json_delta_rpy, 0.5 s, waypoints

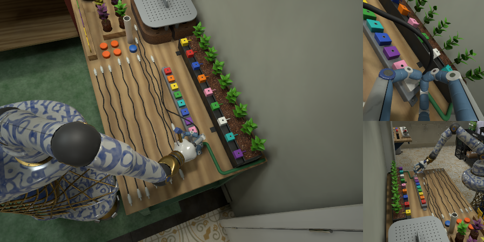R 639 -154 83, 82 43 -37, 52 -84 16, 1, tips 0 -12 132, 3 4 132, -7 6 132. Base. Camera 379 -404 929, 23 36 -90, 93 -35 9

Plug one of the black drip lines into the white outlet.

{"arm": {"position": {"x": -1.1, "y": 0.1, "z": -16.2}, "rotation": {"roll": -0.1, "pitch": 0.3, "yaw": 0.0}, "grip": 0.12, "thumb": {"thumb_x": 0.0, "thumb_y": 19.8, "thumb_z": -15.9}, "index": {"index_x": -24.0, "index_y": -15.9, "index_z": -28.9}, "middle": {"middle_x": 21.8, "middle_y": -14.8, "middle_z": -24.9}}, "base": {"forward": 0.0, "left": 0.1, "turn_left": 0.0}}
